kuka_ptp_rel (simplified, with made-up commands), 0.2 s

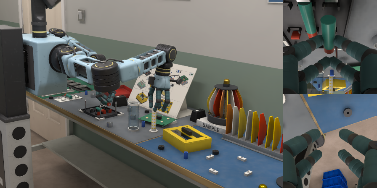R joints 105 102 -96 112 -85 105 -58, 324 -475 165, -10 5 -99, -36 -93 -1, 26, tips 19 -21 131, 19 21 131, -19 21 131, -19 -21 131. L joints 96 32 -110 111 -84 48 74, 408 -10 65, 0 -42 -91, 100 0 0, 10, tips 19 11 130, 19 -15 130, -19 -5 127, -19 5 128. Torso joints 654. Base. Camera -656 -1522 604, 63 73 -26, 76 -64 2

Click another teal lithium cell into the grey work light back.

R: PTP_REL {A1 -0.19, A2 1.81, A3 -2.56, A4 -7.64, A5 -4.04, A6 -4.46, A7 -16.82}
L: PTP_REL {A1 0.04, A2 0.02, A3 0.06, A4 -0.03, A5 0.13, A6 0.08, A7 -0.09}
L: GRIP(0.0)
